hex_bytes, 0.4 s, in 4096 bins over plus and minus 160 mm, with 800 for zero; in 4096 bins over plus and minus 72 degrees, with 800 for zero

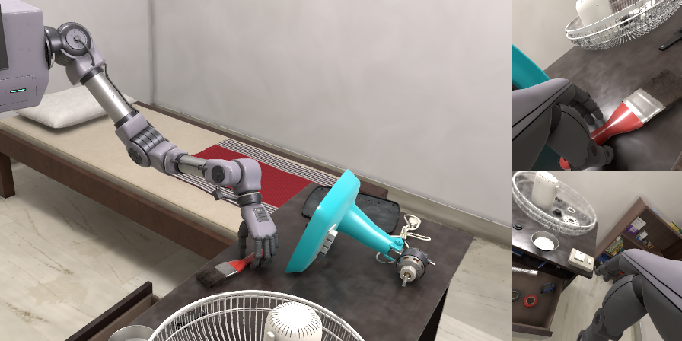R -508 617 908, 0 100 0, 66 0 -75, 96, tips 15 -12 123, 26 105 124, 5 106 125, -16 106 122, -40 102 103. L 33 838 1193, -11 99 -9, -58 0 82, 42, tips 15 -17 124, 23 -74 125, 5 -74 124, -13 -74 121, -33 -71 110. Base. Camera 854, 3 44 90, 100 -6 0

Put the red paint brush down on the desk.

80080080080080080000080080080080080080080080080080080080080080080084581869380080080057480084780080B7A08018007B980F7F87A48017EB793802800800800
